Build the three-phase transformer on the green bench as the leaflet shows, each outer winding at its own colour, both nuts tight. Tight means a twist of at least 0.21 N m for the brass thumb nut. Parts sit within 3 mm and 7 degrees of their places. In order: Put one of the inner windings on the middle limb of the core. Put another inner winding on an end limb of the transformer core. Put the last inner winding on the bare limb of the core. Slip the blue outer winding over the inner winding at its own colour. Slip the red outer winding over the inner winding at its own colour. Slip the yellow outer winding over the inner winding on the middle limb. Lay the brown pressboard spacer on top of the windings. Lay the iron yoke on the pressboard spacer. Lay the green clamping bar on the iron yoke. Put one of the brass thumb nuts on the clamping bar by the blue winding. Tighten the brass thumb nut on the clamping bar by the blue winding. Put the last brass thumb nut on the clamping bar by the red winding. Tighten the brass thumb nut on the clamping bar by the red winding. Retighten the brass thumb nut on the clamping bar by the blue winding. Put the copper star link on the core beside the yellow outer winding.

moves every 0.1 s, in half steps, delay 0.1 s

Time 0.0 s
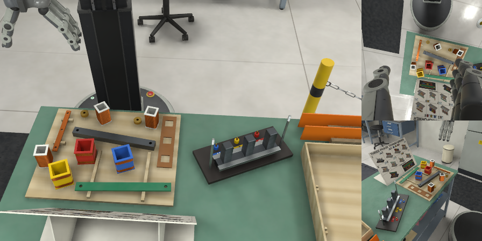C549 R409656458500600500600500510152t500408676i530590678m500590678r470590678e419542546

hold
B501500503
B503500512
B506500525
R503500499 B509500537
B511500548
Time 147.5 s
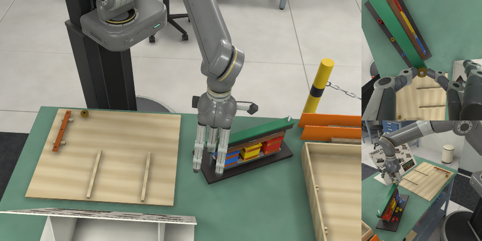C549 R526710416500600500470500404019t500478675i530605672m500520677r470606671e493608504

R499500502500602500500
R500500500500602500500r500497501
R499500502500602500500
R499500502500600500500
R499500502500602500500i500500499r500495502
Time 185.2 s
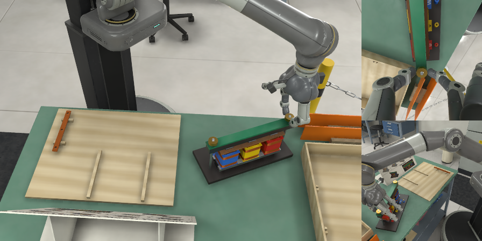C549 R585709439500600500467500594025t500475676i530624658m500523678r470624657e505628495

Rt500505498m500491497r500499501
Rt500514495i500498502m500477491r500496504
Rt500522490i500494505m500465483r500493506
R500500500t500523490i500491507m500464482r500491507
Rt500524490i500491507m500464482r500491507
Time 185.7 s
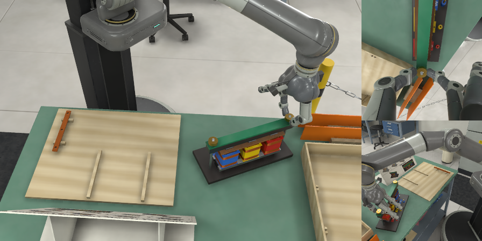C549 R585710439500600500464500593021t500477675i530619662m500521677r470618663e505628495

R502498501i500492506r500494505
Ri500492505r500497502
Ri500493505
Ri500494504r500498501
Ri500495503r500497502
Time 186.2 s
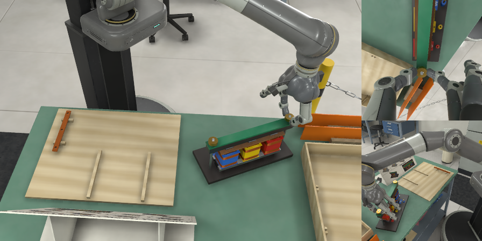C549 R585710439500600500464500593020t500477675i530607671m500521677r470608670e505628495

R502498504500506500500i500499500r500496502
R502498504500534500500i500500499r500496502
R502498501500564500500i500498501
R502498501500586500500i500495503r500496502
R501498503500596500500i500494503m500465483r500496502
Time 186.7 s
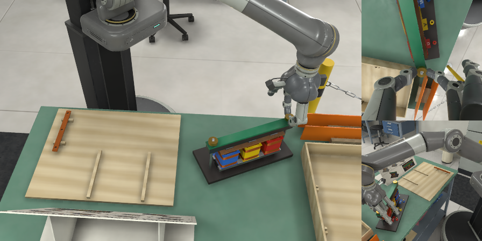C549 R585710439500600500497500600020t500477675i530603673m500520677r470603673e506628496

R501498503500600500500
R501498503500600500500r500496502
R501498503500600500500t500523490i500497501m500466483
R501498503500600500500
R499498502500600500500i500497501m500467484r500498501
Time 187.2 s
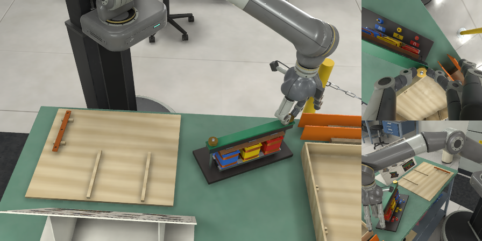C549 R585710439500600500586500552020t500477675i530596676m500520677r470598675e508627499

R501498503500600500500
R501498503500602500500
R501498503500600500500
R501498503500600500500
R502498501500600500500
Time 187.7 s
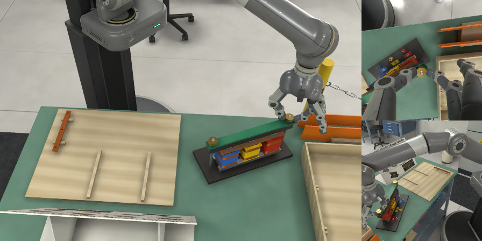C549 R585710439500600500591500459020t500477675i530594676m500520677r470597676e511627503

R502498501500600500500
R501498503500600500500
R502498501500600500500
R502498501500602500500
R502498501500604500500
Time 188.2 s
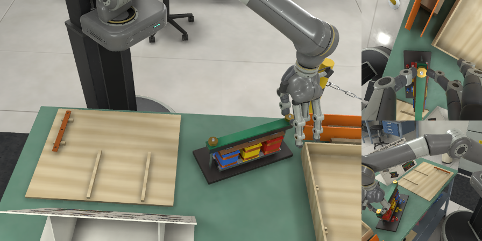C549 R585710439500600500527500404020t500477675i530594676m500520677r470597676e513627505

R502498501500604500500
R502498501500604500500
R502498501501604498500
R502498501501604498500
R502498501500604500500
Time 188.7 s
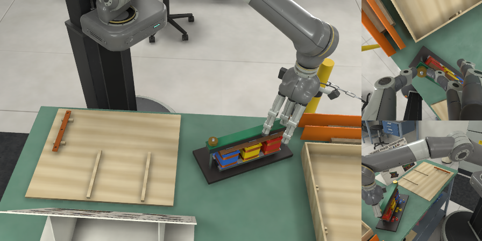C549 R585710439500600500426500433020t500477675i530594676m500520677r470597676e517629510

R502498501500606500500
R502498501500606500500
R502498501500604500500
R502498501500604500500
R502498501500600500500t500513495m500479492
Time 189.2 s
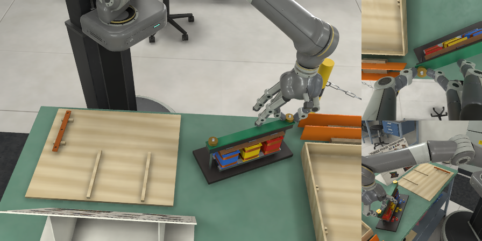C549 R585710439500600500404500527020t500478675i530594676m500520677r470597676e521631513

R502498501500590500500t500502499m500496499
R500498500500570500500t500499500m500501500
R500500500500536500500t500498500m500502500
R500500500t500497500m500503500
Rt500494500i500506497m500506500r500505497
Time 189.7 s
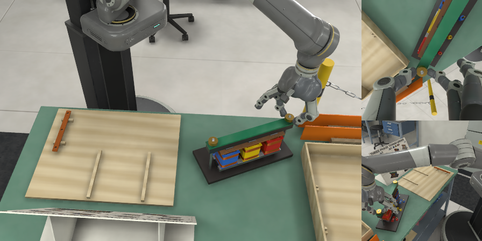C549 R585710439500600500430500571025t500475675i530594676m500524678r470597676e523633515

Rt500493500i500516491m500506500r500516491
Rt500495500i500517491r500517490
Ri500516490r500516489
R498500499i500514490r500512491
Ri500512491r500510492
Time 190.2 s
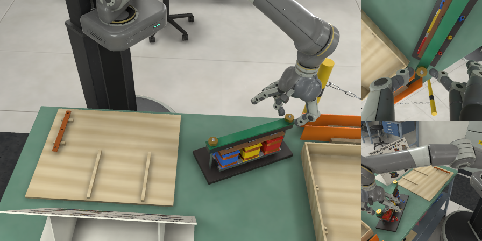C549 R585710439500600500429500571037t500469676i530613666m500529678r470615665e523633515

R498500499i500509493r500507494
hold
Rr500502498
R500500500500498500500i500501499
R500500500500474500500
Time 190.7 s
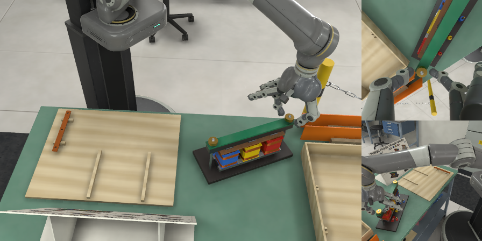C549 R585710439500600500429500571038t500469676i530624658m500529678r470624657e523633515

R500500500500440500500
R500500500500416500500
R500498500500402500500
R500498500500396500500
R498498496498394499500
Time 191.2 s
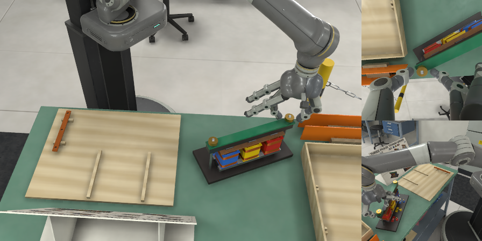C549 R586710440500600501400500509041t500469676i530624657m500533679r470624657e521631513

R495500485498394499500m500495499
R496502476498394499500m500493498
R501504479497392498500m500494499
R506506487498390496500m500496500
R507508493501392498500
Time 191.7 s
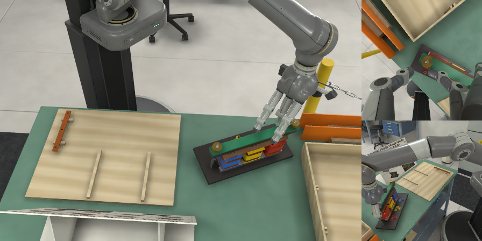C549 R584709439500600500439500421034t500469675i530624657m500526676r470624657e517628510

R501504498500394500500m500502501
R501496503499396497500
R502496504501398498500
R500500500500400500500
R498502499500402500500m500501500
